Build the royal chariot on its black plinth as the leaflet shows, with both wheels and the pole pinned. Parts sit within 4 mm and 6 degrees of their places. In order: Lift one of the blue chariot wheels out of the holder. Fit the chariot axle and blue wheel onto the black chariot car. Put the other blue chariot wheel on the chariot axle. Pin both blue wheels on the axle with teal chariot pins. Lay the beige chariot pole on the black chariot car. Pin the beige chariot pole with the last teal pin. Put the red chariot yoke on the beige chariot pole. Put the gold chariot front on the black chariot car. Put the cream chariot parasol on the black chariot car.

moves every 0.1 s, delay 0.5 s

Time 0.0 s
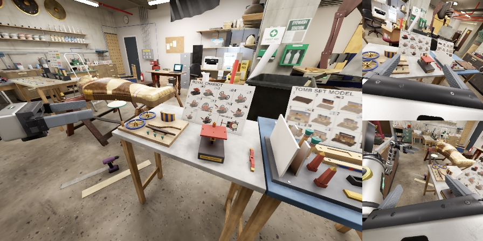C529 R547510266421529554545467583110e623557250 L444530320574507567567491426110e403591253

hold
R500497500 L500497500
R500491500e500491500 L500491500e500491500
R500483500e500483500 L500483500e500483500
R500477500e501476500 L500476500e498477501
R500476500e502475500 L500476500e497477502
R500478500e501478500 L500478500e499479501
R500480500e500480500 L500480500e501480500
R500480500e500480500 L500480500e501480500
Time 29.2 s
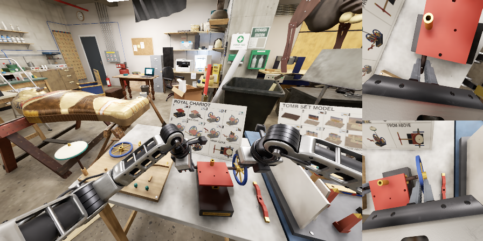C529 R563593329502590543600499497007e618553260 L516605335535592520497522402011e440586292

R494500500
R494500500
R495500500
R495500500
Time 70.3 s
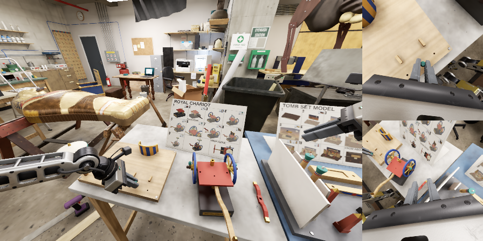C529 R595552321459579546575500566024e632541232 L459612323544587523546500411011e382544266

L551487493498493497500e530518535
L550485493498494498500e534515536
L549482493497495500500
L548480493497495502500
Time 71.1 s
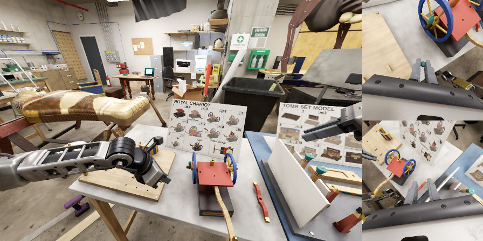C529 R595552321459579546575500566024e633541232 L497599318545586524560491420011e401557290

L547492512504497502500
L544499516506496501500e546493510
L529508512505497500500
L513515506503499499500
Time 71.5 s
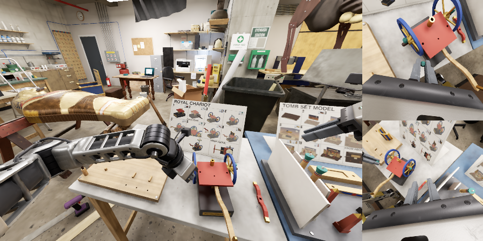C529 R595552321459579546575500566024e632541232 L515590316540588524564492424011e419557302

L503512503
hold
hold
hold
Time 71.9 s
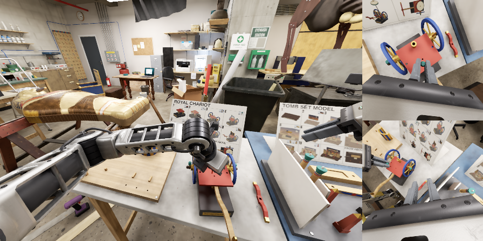C529 R595552321459579546575500566024e632541232 L534588322536588532568498427011e442555309

L500501500
L500503500
L500504500501501500500
L500505500
L500506500
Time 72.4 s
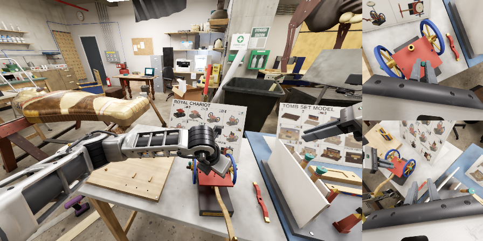C529 R595552321459579546575500566024e632541232 L536592323536587533569499427011e445557309

L500506500
L500506500
L500506500
L500505500
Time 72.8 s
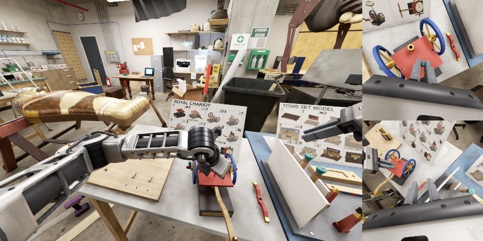C529 R595552321459579546575500566024e632541232 L536593323537587534568500427011e445557309

L500505500
L500505500
L500504500
hold
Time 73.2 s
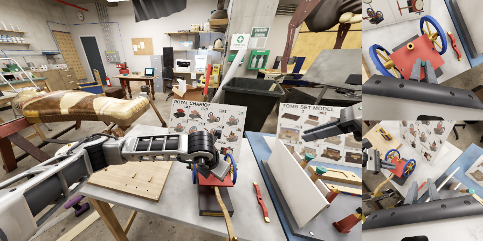C529 R595552321459579546575500566024e633541232 L536596323537587534568500427011e445559309

hold
R495505498499504500503 L500500500500500500515
R489511495497508500500 L499499500
R484517493496512499500 L497493498
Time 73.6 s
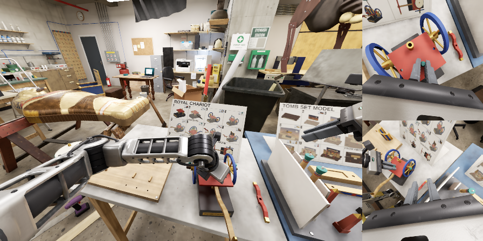C529 R595552321459579546575500566024e633541232 L536598323537587534568500427011e444560308

R482520492496515499500 L494486495
R481523492495516499500 L490478492
R482526492495516499500 L487473493499501501500
R482529494495516499500 L481474503497504502500
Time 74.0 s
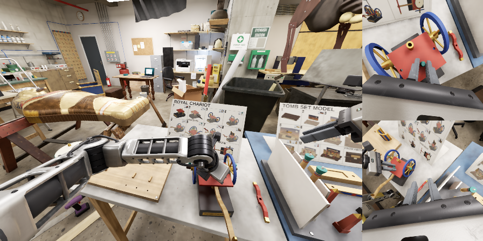C529 R593554320461579547578501563027e633541232 L536598323537587534568500427026e444560308

R483530495495516499505 L475477514494508502500
R484532496495516499500 L469481524492511503500
R487535496495516499500 L466483529492513503500
R491539496495516499500 L465486531493514503500
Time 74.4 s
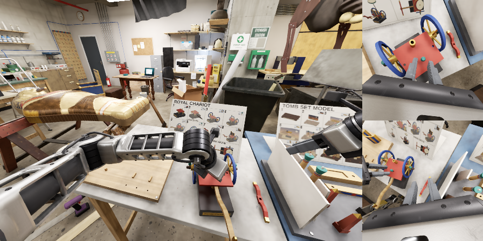C529 R586563317473583548590503544027e633541230 L533590320537587534568500427026e442557309

R495542495495516499500 L464490532494514502500
R500545494495515499500 L462495532496514501500
R505547495496515499500 L461499531498514500500
R508548495496514499500 L461503531500514499500
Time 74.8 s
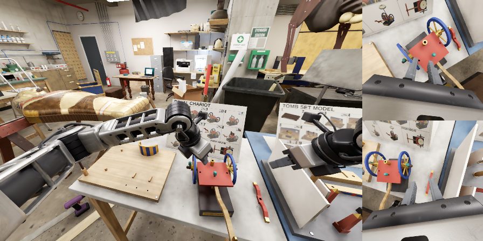C529 R579577314487587547598503521032e632545234 L521581327537591521558495419026e433551309

R509545495496512499500 L460506530501514498500
R507534496497509499500e497509501 L459508529502514498500
R504522497498506499500 L459510527502514498500
R502510499 L458513525502515499500
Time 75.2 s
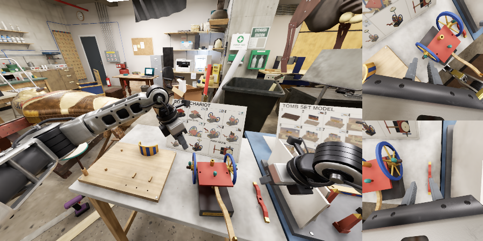C529 R577596312499591542600503497032e629552238 L504577341537593505540489409026e423548306

R501503499 L458516523503515499500
L458519521504515499500
L457521519505514500500
L458523517505514500500
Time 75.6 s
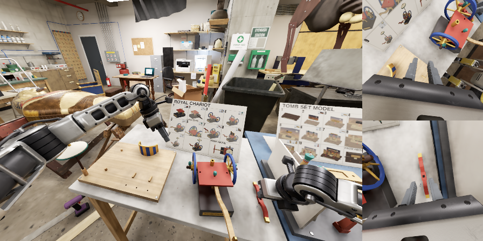C529 R580613310507593537598501481032e627558238 L487580354541591498519489402026e417548304

L460523514505514500500
L470518510504511501500
L481512507503507501500
L491505504
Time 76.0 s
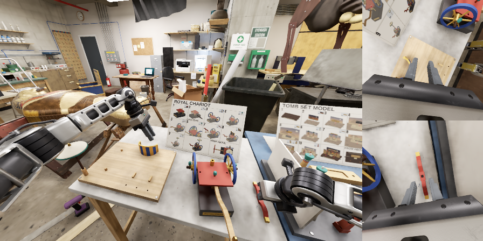C529 R581614310508593537598500479032e627559238 L468587363541591493497493400026e416548303

hold
hold
hold
R501508503
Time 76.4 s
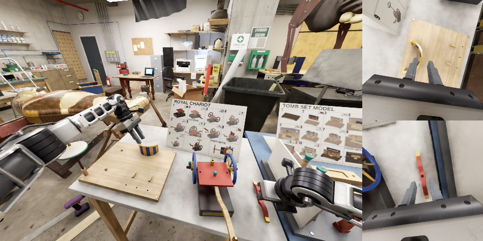C529 R581614310508593537598500479032e627559238 L453596368540591491479499402026e416549303

R501515507
R501518507
R501517507
R501515506
R501513505
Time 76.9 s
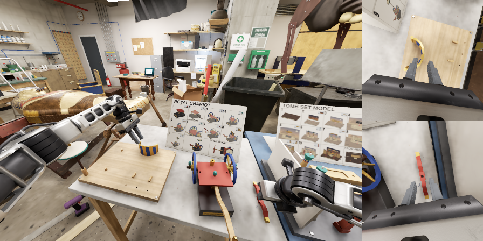C529 R581614310508593537598500479032e627559238 L451596369540591491478500402026e417549303

R501507503
R500502501
hold
R500500500500500500468
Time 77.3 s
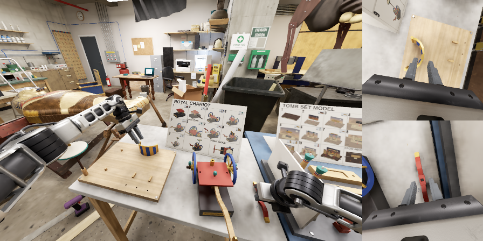C529 R582621313508593537598500479032e625562240 L451596369539591491478500402026e417549303

hold
hold
hold
hold
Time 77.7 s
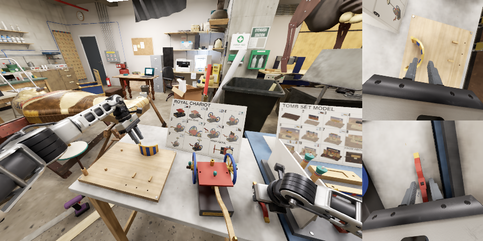C529 R582625314508593537598500479032e625563240 L451596369539591491478500402026e417549303

hold
R500491500
R499482499
R498476497500496500500
R497475495500491500500
R494478493499486500500
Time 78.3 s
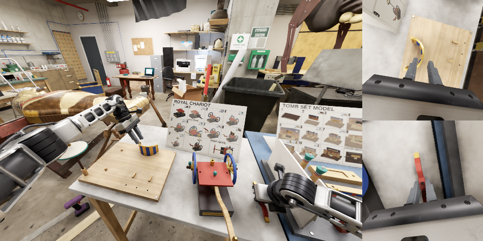C529 R582625314508593537598500480015e625563240 L451596369539591491478500402026e417549303

R493483491499483499500
R493485490499482499500
R492485490499482499500
R491485489499482500500
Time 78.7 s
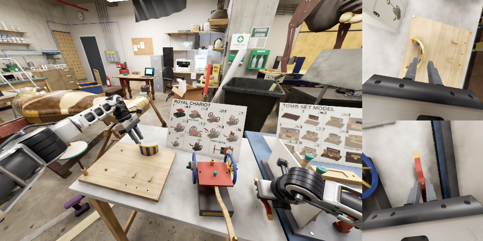C529 R581617314506593537599500484015e626561240 L451596369539591491478500402026e417549303

R491485489499482500500
R490485489499482500500
R488485489498482500500
R487485488498482500500
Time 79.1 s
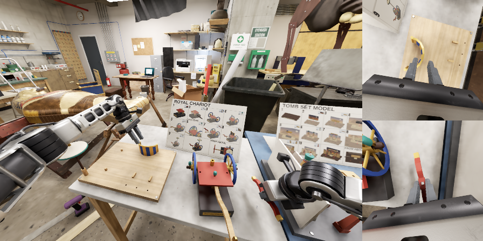C529 R578609310498593536600499509015e628556237 L451596369539591491478500402026e417549303

R486486487499482500500
R485485487499482501500
R484485487498483501500e501493503
R484485487498483501500e500493505
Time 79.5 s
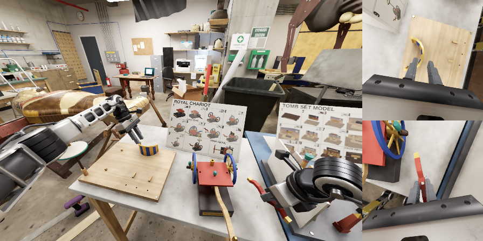C529 R574602305488594533593499536015e630552234 L451596369539591491478500402026e417549303

R483485487499482501500
R483485486499482501500
R482486485499482501500
R480487485499482501500
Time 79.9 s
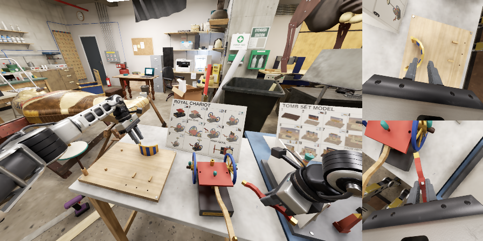C529 R568596299480594527580500560015e631550234 L451596369539591491478500402026e417549303

R479487485500482501500
R477488484500482501500
R475489482501482501500
R473490482501483501500
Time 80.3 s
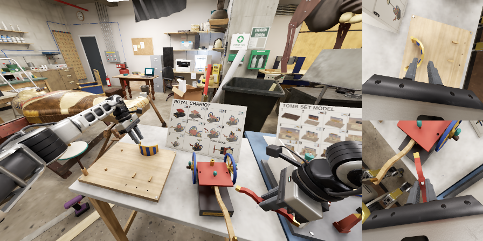C529 R560589293472594519561502579015e631548236 L451596369539591491478500402026e417549303

R472491481501483501500
R471492481502482501500
R473496482502483502500
R480506487501488502500
